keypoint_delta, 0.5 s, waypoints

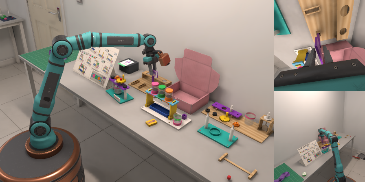R 112 876 1704, 16 97 -17, 72 1 69, 25. Base. Camera 1838, 0 51 86, 100 0 0

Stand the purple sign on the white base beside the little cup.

R500501500518500517482500483 B500500500
